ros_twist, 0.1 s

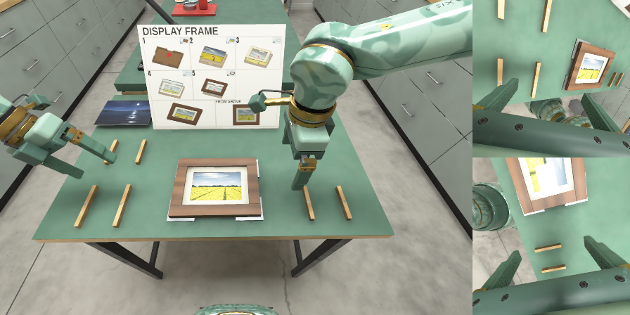R 408 -117 150, -1 0 -100, 100 1 -1, 110. L 408 312 132, 2 -50 -87, 0 -87 50, 110. Base. Head 0 52. Camera 144 0 498, 61 0 -79, 0 -100 0

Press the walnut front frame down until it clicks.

finished: true
